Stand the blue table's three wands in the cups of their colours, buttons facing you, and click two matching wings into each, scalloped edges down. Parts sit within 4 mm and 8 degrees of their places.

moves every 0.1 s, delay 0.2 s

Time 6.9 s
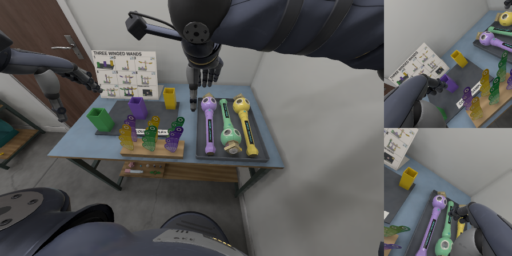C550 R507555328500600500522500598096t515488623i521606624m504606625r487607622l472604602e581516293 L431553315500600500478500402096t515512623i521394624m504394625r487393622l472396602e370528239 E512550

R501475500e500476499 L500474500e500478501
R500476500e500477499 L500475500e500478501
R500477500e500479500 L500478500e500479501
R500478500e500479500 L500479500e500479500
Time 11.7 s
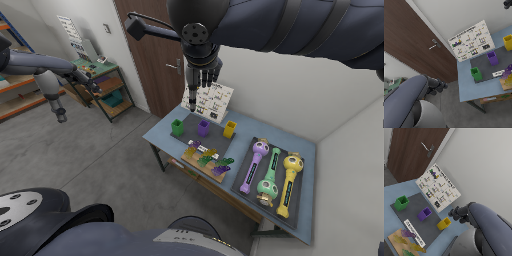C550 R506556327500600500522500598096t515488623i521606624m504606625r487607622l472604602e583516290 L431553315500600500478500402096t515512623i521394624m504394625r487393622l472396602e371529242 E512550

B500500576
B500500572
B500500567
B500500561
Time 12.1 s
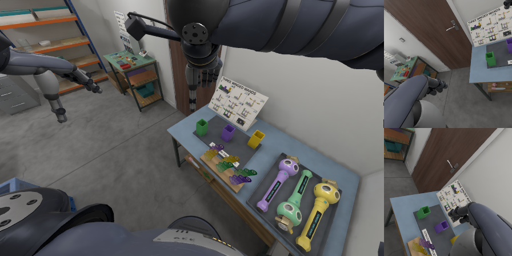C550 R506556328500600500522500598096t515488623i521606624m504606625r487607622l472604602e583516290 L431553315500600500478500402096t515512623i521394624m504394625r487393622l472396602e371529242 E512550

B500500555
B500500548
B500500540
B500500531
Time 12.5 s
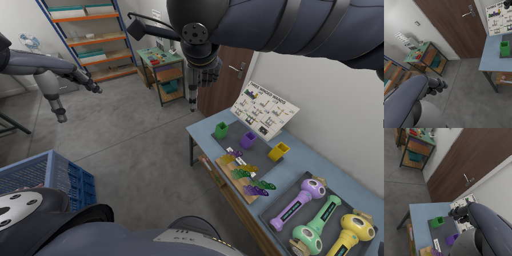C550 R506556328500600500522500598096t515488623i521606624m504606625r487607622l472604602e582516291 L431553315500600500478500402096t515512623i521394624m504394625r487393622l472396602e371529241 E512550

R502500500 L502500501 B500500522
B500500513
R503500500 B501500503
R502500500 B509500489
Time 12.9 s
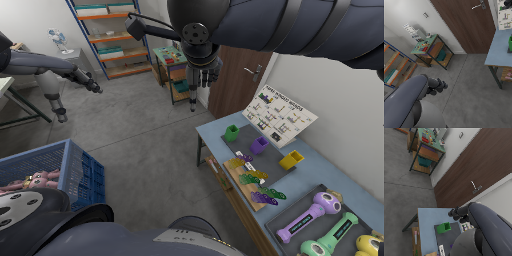C550 R506556328500600500522500598096t515488623i521606624m504606625r487607622l472604602e581516293 L431553315500600500478500402096t515512623i521394624m504394625r487393622l472396602e370529239 E512550

B521499472
L503500505 B533499456
R505503508 B543498445
B550497437
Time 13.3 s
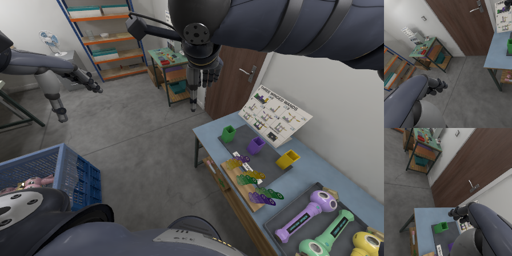C549 R507555328500600501522499598096t515488623i521606624m504606625r487607622l472604602e581517295 L432553316500600501478501402096t515512623i521394624m504394625r487393622l472396602e370529237 E512550

L504501504 B554497432
B553497434
B549497438
B541498447
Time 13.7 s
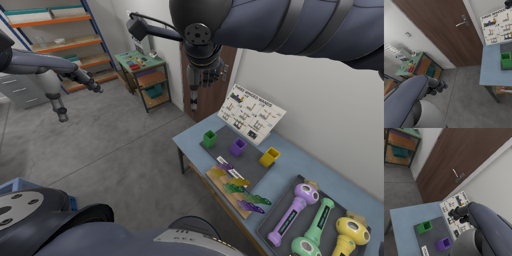C550 R507556327500600500522500598096t515488623i521606624m504606625r487607622l472604602e582516291 L432553316500600500478500402096t515512623i521394624m504394625r487393622l472396602e370528238 E512550

B531499461
B520499476
R497498495
R496498495 L496498494
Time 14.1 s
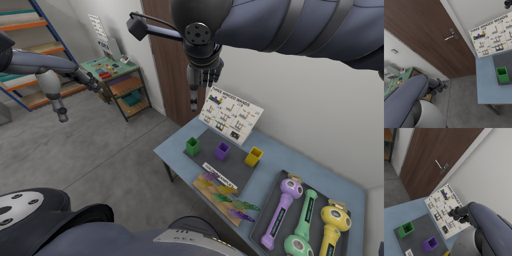C550 R507556327499600500522501598096t515488623i521606624m504606625r487607622l472604602e580516291 L432553315500600499478499402096t515512623i521394624m504394625r487393622l472396602e369528235 E512550

hold
hold
hold
L503501504
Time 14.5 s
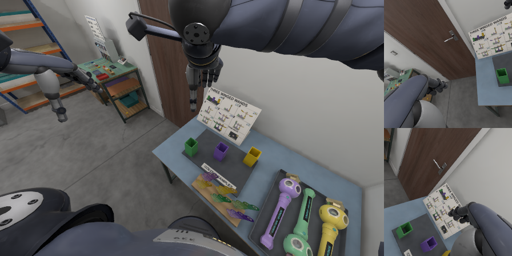C550 R507555328500600500522500598096t515488623i521606624m504606625r487607622l472604602e582517294 L432553316500600500478500402096t515512623i521394624m504394625r487393622l472396602e371529240 E512550

hold
R500499499 L500500499
hold
hold
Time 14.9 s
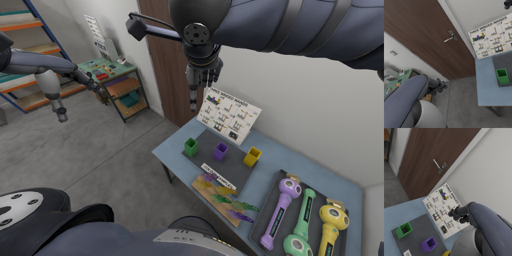C550 R506556327500600500522500598096t515488623i521606624m504606625r487607622l472604602e581516292 L432553315500600500478500402096t515512623i521394624m504394625r487393622l472396602e370528238 E512550

E496501
E476506
E446514
E417522
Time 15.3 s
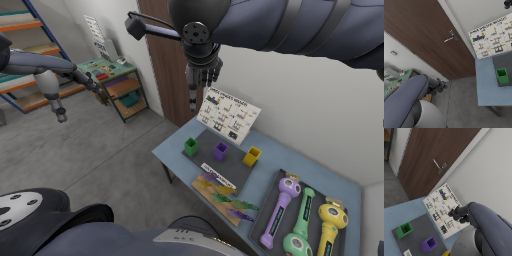C550 R506555328500600500521500598096t515488623i521606624m504606625r487607622l472604602e581516294 L431553315500600500479500402096t515512623i521394624m504394625r487393622l472396602e370528238 E512550

E405525
E414523
E442515
hold
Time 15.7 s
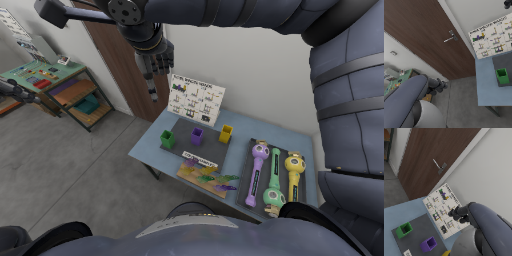C555 R473554324500600500488500599096t515488623i521606624m504606625r487607622l472604602e555515317 L407551288500600500513500401096t515512623i521394624m504394625r487393622l472396602e375527195 E493555

hold
hold
hold
hold
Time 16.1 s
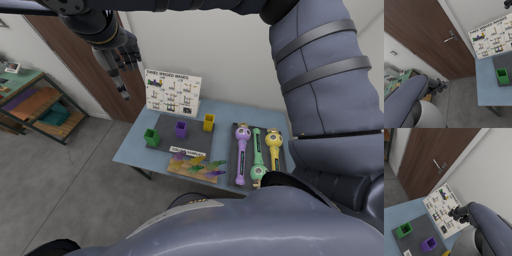C557 R460553320500600500473500596096t515488623i521606624m504606625r487607622l472604602e542514324 L399550274500600500527500404096t515512623i521394624m504394625r487393622l472396602e381526177 E484557

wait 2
Rr500499500
Ri501500500m501500500r500482501l500495503
Ri502500500r501452490l503467506
Ri502500500m502500500r502439461l507440489
Rr502458450l507444459
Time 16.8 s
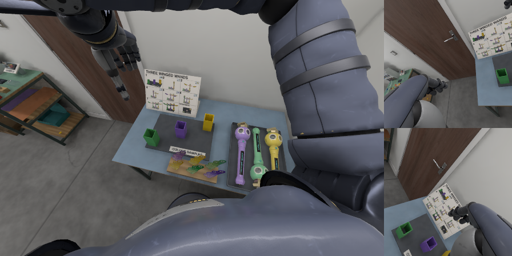C557 R460553320500600500473500596096t515488623i521606624m504606625r487601622l472603603e542514324 L399550273500600500527500404096t515512623i521394624m504394625r487393622l472396602e381526177 E484557

Rl502473455
Rr501498482l501496474
hold
Rt500503501i500494501m500497500r500500495l501501496 Lt500497501i500503501m500503500r500503500l500502501
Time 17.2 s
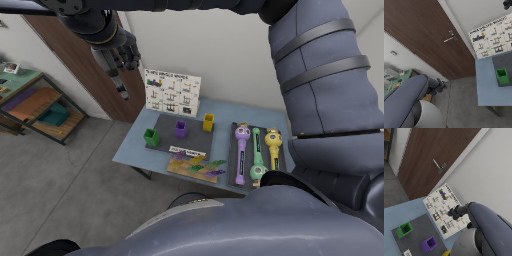C557 R460553320500600500473500596096t515488623i523606624m506606625r490540574l479537570e542514324 L399550273500600500527500404096t515512623i521394624m504394625r487393622l472396602e381526177 E484557

R501500502499500501500t500511501i500485501m500488500 L502500503500503499500t500489501i500511501m500512500r500512500l500509504
R501500504498500502500t500511501i500486501m500488500e507497500 L504501506500506498500t500488501i500511501m500512500r500512500
R502500508496500504500t500512500i501489500m500488500 L509503512501512496500t500488500i500511500m500512500r500512500
R504500512494501507500t500511500i501489500m500488500 L514506518502518493500t500489500i500511500m500512500r500512500l501507503
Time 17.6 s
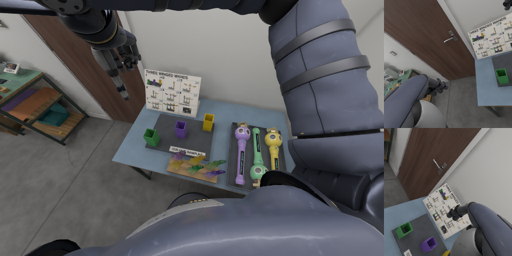C557 R460553320499600499473500596092t515492624i523597626m506601625r490540566l479539561e542514325 L400550274501600500526500403094t515508624i521400626m504399625r487398622l472399604e381526177 E484557

R507502516492501509500t500512500i500489500m500488500 L519509522503524492500t500488500i500511500m500512500r500512500l501515503
R509504519489501511500t500513500i500489500m500488500 L524512524504527493500t500487500i500511500m500512500r500512500l500519502
R514508521485501513500t500511500m500488500 L529514524505529494500t500489500i500511500m500512500r500512500
R520513521482500514500t500510500i500494500m500495500 L533515523507529495500t500490500i500511500m500510500r500510500l500505500
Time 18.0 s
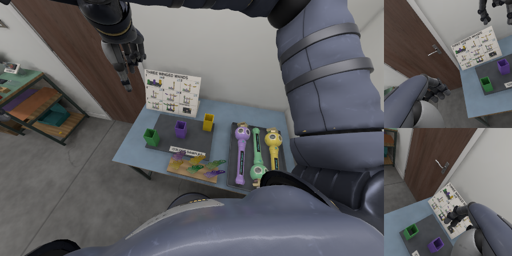C557 R461553324490599491473506596060t515508624i524582626m506585625r490540566l479539560e550517327 L406553281510600501500501400062t515492625i521415626m504415625r488415622l473412609e374534186 E484557

R526519519479499515500t500502500i500496500m500495500 L538516521508529495500t500497500i500506500m500505500r500505500l500503500
R529523516477498516500t500503500 L541518519509528496500t500497500i500504500m500503500r500503500
R530527512476498516500i500497499l500500499 L543518517509528497500i500503500r500501500
R529529508476499517500t501512498i499494499m500494499r500500498l500500498 L546517516509528498500t501490498i500506499m500504499
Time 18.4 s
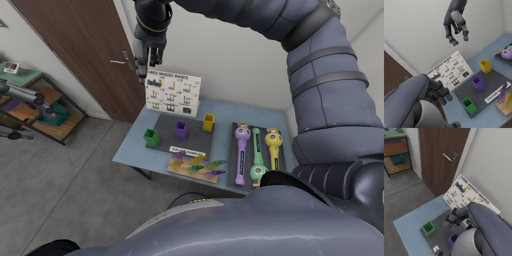C557 R468559332470589466470525592039t515520625i524573626m506575625r490540566l479539560e568533331 L420560290519598504458512410037t515480625i521428626m504428625r488428622l472425609e366549203 E484557

R527529504476500518500t500501500i500501500m500499500r500500501l500499500 L549516515510528500500t500498500i500500499m500501500
R526528502477502519500r500500501 L552515514510528503500i500498500m500499500
R523527500478504520500i500503500l500500501 L557513513511527505500
R520527499479506520500 L561511512512526507500
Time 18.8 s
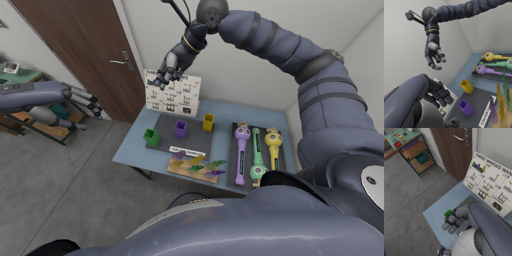C557 R480570334451561438459547578028t516526624i523569625m506569625r490540565l479539559e589554327 L440567298524597509425524438027t516474624i521432625m504431625r488429622l472426609e366568228 E484557

R517527500479509518500 L564509509512524508500
R515527501479512517500 L564508508512521509500
R512528501479515516500e523523472 L560506506512518508500
R509530500479516514500 L553505504511515506500
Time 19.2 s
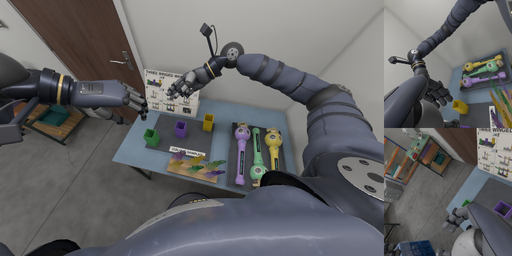C557 R487580334432522430450557566035t515521624i523572625m506571625r490540566l478539560e603571315 L466573303519597516405522477033t515477625i521429625m504429625r488429622l472426609e378577259 E484557

R507531500479517511500 L538504503509511504500
R506532500479519509500 L523503502506507502500
R505533498479519508500 L510501500
R504534496478519507500 L502500499501500500500
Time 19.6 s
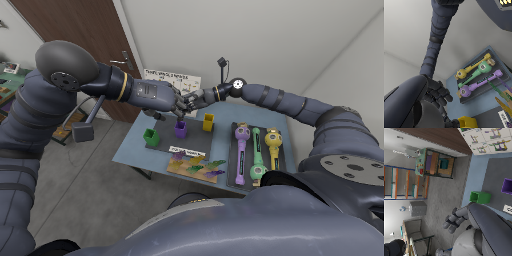C557 R491591335416486447452566558035t515521625i523572625m506571625r490540566l478539560e611581303 L488575306514595527401513503033t515477625i521429625m504429625r488429622l472426609e394576279 E484557

R504533495477519505500
R505531492477518504500
R505529491477518504500
R505527491476518504500
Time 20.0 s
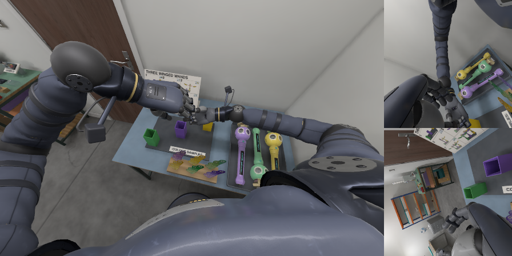C557 R494605336408464482460579546035t515521625i523572625m506571625r490540566l478539560e616589293 L491575306513595530401512506033t515477625i521429625m504429625r488429622l472426609e397575282 E484557

R505525490476518504500
R505522490476517503500
R505519491476517503500
R506517493476517503500
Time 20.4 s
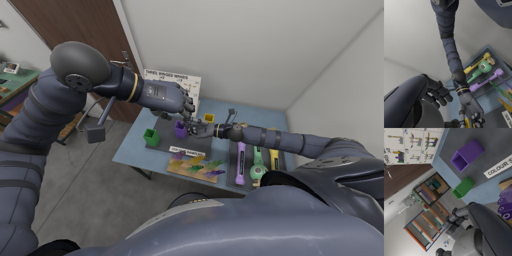C557 R496617333411459521465590526035t515521625i523572625m506571625r490540566l478539560e617594285 L491575306514595530401512505033t515477625i521429625m504429625r488429622l472426609e397575282 E484557

R506515495476517503500e498508491
R507514497476518502500e497507494
R507514499476518501500
R507513500476517501500
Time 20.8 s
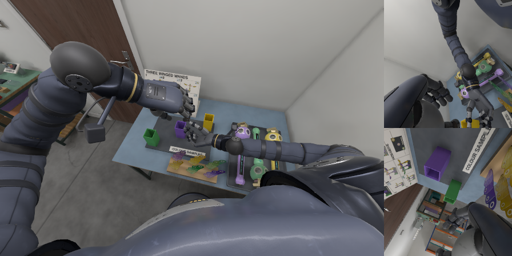C557 R499624332421467552464593505035t515521625i523572625m506571625r490540566l478539560e617597281 L491575306514595530401513505033t515477625i521429625m504429625r488429622l472426609e397575282 E484557

R506513501476517500500
R506514502475517498500
R505515502475515496500
R504515501475514494500
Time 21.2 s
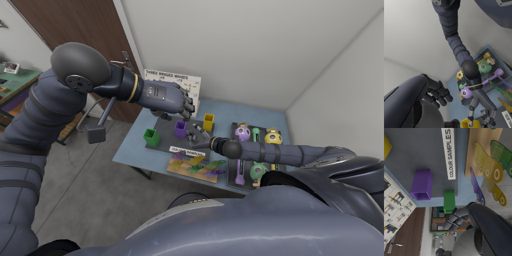C557 R503633333442494581460589478035t515521625i523572625m506571625r490540566l478539560e614599282 L491576306514595530401513505033t515477625i521429625m504429625r488429622l472426609e397576282 E484557

R502514499474512492500
R501512496473510491500
R500509493473508490500
R498505490473506489500e476505522
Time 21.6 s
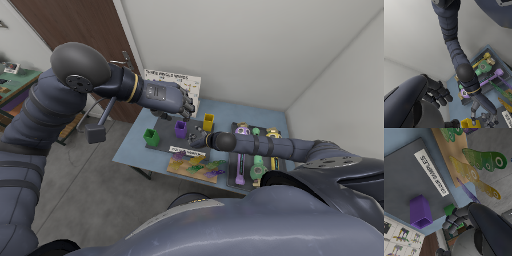C557 R506641333462531587460579454035t515521625i523572625m506571625r490540566l478539560e608601289 L491575306514595530401512505033t515477625i521429625m504429625r488429622l472426609e397575282 E484557

R497501487473503489500
R496497483472500489500
R497493481472498489500
R499491479472497490500
